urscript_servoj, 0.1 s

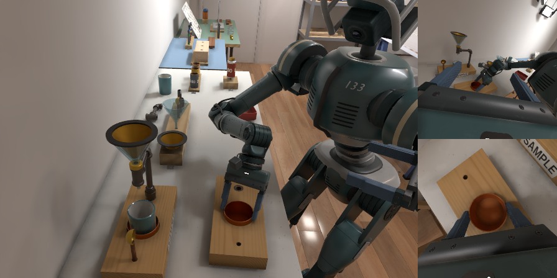R joints 54 15 -69 110 -141 87 42, 433 52 60, 38 31 -87, 61 -79 -1, 80. L joints 8 40 43 125 -56 86 -25, 331 283 344, 40 -92 -7, -91 -40 6, 110. Torso joints 372. Base. Camera 796 559 669, -39 -75 -53, -90 44 3
servoj([0.9407, 0.2702, -1.2052, 1.9169, -2.4535, 1.5231, 0.7320]) # right
rq_move(70) # right
servoj([0.1360, 0.6982, 0.7564, 2.1829, -0.9830, 1.4964, -0.4299]) # left
rq_move(0) # left
set_torso([0.372])
set_base([0.000, 0.000, 0.0000])

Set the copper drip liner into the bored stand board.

servoj([0.9423, 0.2697, -1.2039, 1.9176, -2.4518, 1.5251, 0.7322]) # right
rq_move(33) # right
set_base([0.000, 0.000, -0.0001])
